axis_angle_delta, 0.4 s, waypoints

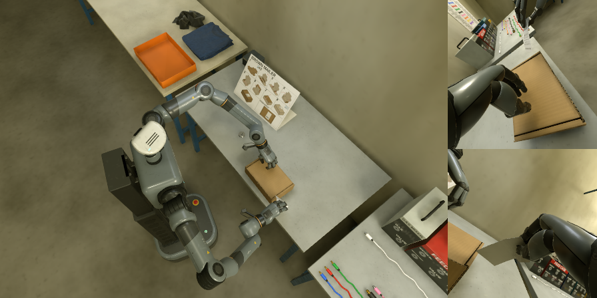R 553 -306 974, 77 12 -63, 61 12 78, 0, tips 17 40 123, 24 52 125, 6 54 124, -13 49 121. L 587 -49 929, -1 0 -100, -39 92 1, 24, tips 17 -27 124, 25 -67 125, 6 -67 125, -14 -67 121. Base. Camera 162 -639 2438, 14 45 -88, 93 -36 -3

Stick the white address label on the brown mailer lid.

right position: 1.2 7.4 2.1; rotation: -0.09 -0.28 -0.95 11.8; thumb: 0.2 1.6 -0.6; index: -0.1 -1.0 -0.4; middle: 0.0 -0.5 -0.2; ring: 0.0 -0.1 0.0
left position: 1.6 3.4 0.2; rotation: 0.62 0.65 0.44 0.1; gripper: 2.4; thumb: 0.0 0.0 0.0; index: 0.0 0.0 0.0; middle: 0.0 -0.1 0.1; ring: 0.0 0.0 0.0
base: 0.0 0.0 0.0
